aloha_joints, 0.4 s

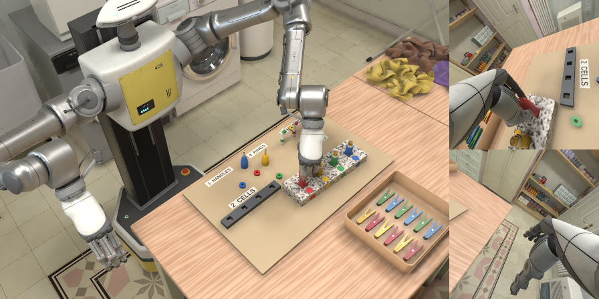R joints 47 96 -19 100 -95 81 -149, 553 -454 249, 0 1 -100, 99 -17 0, 104, tips 9 -10 133, 25 112 135, 7 113 135, -11 113 131. L joints 112 56 -115 103 108 -25 9, 698 116 107, 0 1 -100, -63 78 0, 12, tips 15 -31 134, 17 -68 136, 7 -49 67, -11 -47 60. Torso joints 619. Base. Camera 1128 -572 1076, -51 45 -73, 70 71 -6
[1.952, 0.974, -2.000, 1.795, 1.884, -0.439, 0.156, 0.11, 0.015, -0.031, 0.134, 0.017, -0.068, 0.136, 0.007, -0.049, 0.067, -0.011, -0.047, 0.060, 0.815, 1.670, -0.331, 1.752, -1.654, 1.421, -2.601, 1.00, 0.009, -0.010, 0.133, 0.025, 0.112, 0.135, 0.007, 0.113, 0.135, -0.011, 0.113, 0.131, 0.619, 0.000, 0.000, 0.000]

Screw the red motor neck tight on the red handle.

[1.629, 0.901, -1.451, 1.418, 2.283, -1.062, -0.899, 0.00, 0.016, -0.044, 0.130, 0.019, -0.055, 0.131, 0.007, -0.049, 0.067, -0.011, -0.046, 0.060, 0.809, 1.672, -0.330, 1.752, -1.653, 1.415, -2.602, 1.00, 0.009, -0.010, 0.133, 0.025, 0.112, 0.135, 0.007, 0.113, 0.135, -0.011, 0.113, 0.131, 0.620, 0.000, 0.000, 0.000]
